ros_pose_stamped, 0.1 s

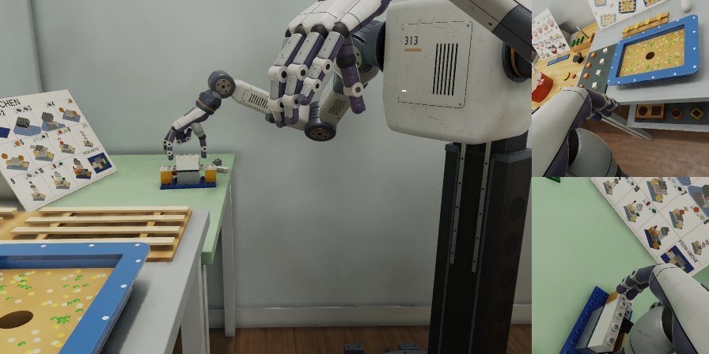R 361 -625 855, -1 -1 -100, 87 -49 0, 78, tips 15 1 124, 23 93 125, 6 93 125, -10 41 61, -21 39 55. L 592 199 1086, 0 0 -100, -100 0 0, 96, tips 15 12 123, 21 -106 124, 4 -106 125, -13 -107 122, -28 -104 102. Base. Camera 941 592 1150, -55 -79 -26, -82 58 -1
right_pose: {position: {x: 0.3613, y: -0.6247, z: 0.8553}, orientation: {x: 0.862, y: 0.507, z: -0.008, w: 0.003}}
right_gripper: {position: 0.0775}
right_thumb: {thumb_x: 0.0150, thumb_y: 0.0007, thumb_z: 0.1242}
right_index: {index_x: 0.0234, index_y: 0.0930, index_z: 0.1253}
right_middle: {middle_x: 0.0059, middle_y: 0.0935, middle_z: 0.1249}
right_ring: {ring_x: -0.0097, ring_y: 0.0415, ring_z: 0.0611}
right_little: {little_x: -0.0212, little_y: 0.0393, little_z: 0.0552}
left_pose: {position: {x: 0.5923, y: 0.1986, z: 1.0856}, orientation: {x: 0.707, y: -0.707, z: 0.000, w: 0.001}}
left_gripper: {position: 0.0960}
left_thumb: {thumb_x: 0.0150, thumb_y: 0.0120, thumb_z: 0.1231}
left_index: {index_x: 0.0211, index_y: -0.1056, index_z: 0.1242}
left_middle: {middle_x: 0.0040, middle_y: -0.1062, middle_z: 0.1253}
left_ring: {ring_x: -0.0126, ring_y: -0.1069, ring_z: 0.1215}
left_little: {little_x: -0.0281, little_y: -0.1044, little_z: 0.1022}
base: {forward: 0.0000, left: 0.0000, turn_left: 0.000}

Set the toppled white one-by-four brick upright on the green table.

right_pose: {position: {x: 0.3594, y: -0.6260, z: 0.8673}, orientation: {x: 0.864, y: 0.503, z: -0.011, w: 0.005}}
right_gripper: {position: 0.0754}
right_thumb: {thumb_x: 0.0152, thumb_y: 0.0011, thumb_z: 0.1243}
right_index: {index_x: 0.0233, index_y: 0.0924, index_z: 0.1254}
right_middle: {middle_x: 0.0059, middle_y: 0.0920, middle_z: 0.1249}
right_ring: {ring_x: -0.0097, ring_y: 0.0405, ring_z: 0.0650}
right_little: {little_x: -0.0212, little_y: 0.0393, little_z: 0.0582}
left_pose: {position: {x: 0.5922, y: 0.1990, z: 1.0852}, orientation: {x: 0.707, y: -0.707, z: 0.000, w: 0.001}}
